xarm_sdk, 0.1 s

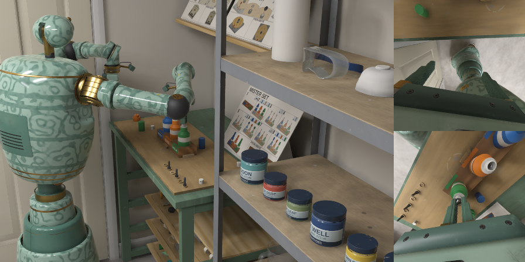R 411 -403 162, 1 1 -100, 95 31 1, 11. L 327 -94 231, 0 0 -100, -76 -64 0, 110. Base. Camera -1301 -1531 873, 80 49 -35, 53 -85 0
right.set_servo_cartesian([410.6, -403.4, 161.5, 179.2, -0.4, 108.1])
right.set_gripper_position(86)
left.set_servo_cartesian([326.7, -94.2, 230.8, 179.9, 0.1, -49.9])
left.set_gripper_position(850)
base.move(0.0, 0.0, 0.0)

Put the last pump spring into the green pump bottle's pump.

right.set_servo_cartesian([409.7, -403.3, 160.9, 179.2, -0.4, 107.6])
right.set_gripper_position(171)
left.set_servo_cartesian([326.5, -94.3, 230.9, 179.9, 0.1, -49.9])
